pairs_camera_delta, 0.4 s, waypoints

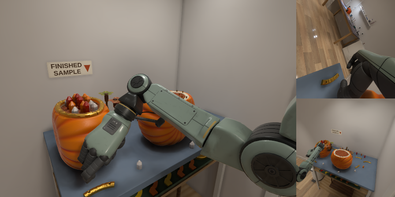R -140 200 460, -40 84 37, -36 22 -91, 27, tips 22 25 128, 22 88 130, 8 53 90, -14 49 80. Base. Camera 414, 2 -95 -31

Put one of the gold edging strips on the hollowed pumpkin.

position x=-12 y=+48 z=+22 rotation rx=+0.7 ry=-6.7 rz=-0.1 grip=+1 thumb thumb_x=+0 thumb_y=+0 thumb_z=+0 index index_x=+0 index_y=+0 index_z=+0 middle middle_x=+0 middle_y=+0 middle_z=+0 ring ring_x=+0 ring_y=+0 ring_z=+0
